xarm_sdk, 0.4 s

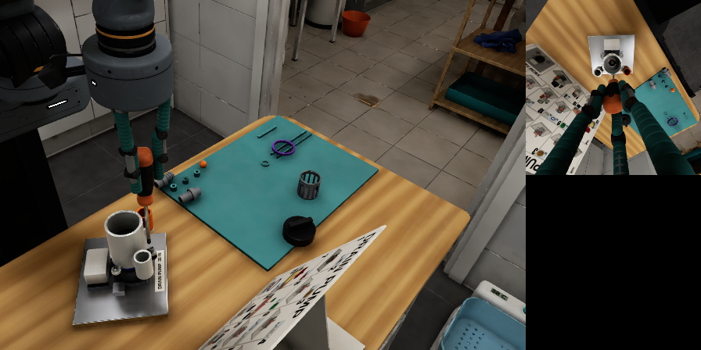R 455 81 244, -2 0 -100, -100 -6 2, 31. Base. Camera 880 -180 672, -47 60 -65, 74 67 8
arm.set_servo_cartesian([454.6, 80.9, 244.4, 178.8, -0.1, -86.6])
arm.set_gripper_position(205)
base.move(0.0, 0.0, 0.0)

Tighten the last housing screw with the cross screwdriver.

arm.set_servo_cartesian([454.3, 80.4, 236.7, 179.2, 0.0, -82.0])
arm.set_gripper_position(122)
